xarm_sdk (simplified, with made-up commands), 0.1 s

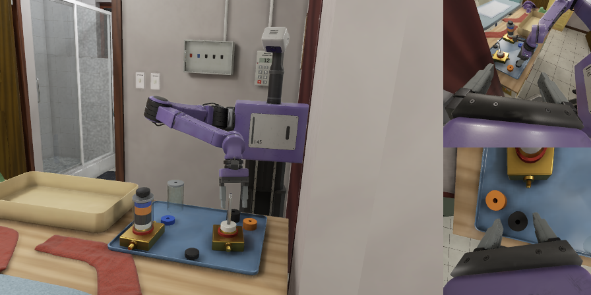R 453 -145 67, 33 8 -94, 25 -97 0, 64. L 392 130 338, 26 -83 -49, -97 -24 -9, 94. Base. Camera 1495 -147 521, -97 -5 -24, -6 100 5
right.set_servo_cartesian([453.3, -144.7, 67.4, 179.8, -19.6, 14.6])
right.set_gripper_position(582)
left.set_servo_cartesian([392.0, 130.0, 338.3, -169.4, -60.1, -85.1])
left.set_gripper_position(850)
base.move(0.0, 0.0, 0.0)

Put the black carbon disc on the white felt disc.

right.set_servo_cartesian([453.4, -144.7, 60.2, 179.8, -19.6, 14.6])
left.set_servo_cartesian([391.9, 130.1, 338.4, -169.4, -60.1, -85.1])
